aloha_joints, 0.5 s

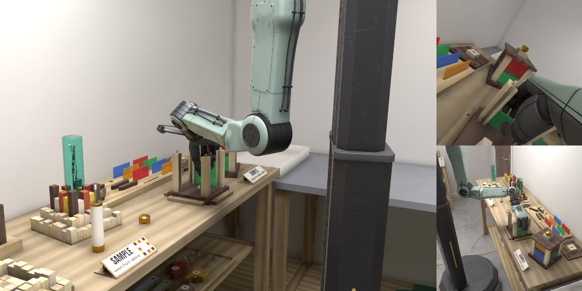R joints 40 -3 100 -42 -76 68, 332 -392 53, -3 -17 -99, -26 -95 17, 16, tips 19 39 148, 31 74 150, 8 74 149, -13 48 79. Torso joints 834. Base. Camera -4 1083 467, 19 -96 -21, -98 -19 1
[0.704, -0.056, 1.737, -0.741, -1.328, 1.193, 0.14, 0.019, 0.039, 0.148, 0.031, 0.074, 0.150, 0.008, 0.074, 0.149, -0.013, 0.048, 0.079, 0.834, 0.000, 0.000, 0.000]

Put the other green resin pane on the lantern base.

[0.704, -0.046, 1.882, -0.722, -1.444, 1.087, 0.13, 0.019, 0.039, 0.148, 0.030, 0.074, 0.150, 0.008, 0.073, 0.149, -0.013, 0.048, 0.079, 0.834, 0.000, 0.000, 0.000]
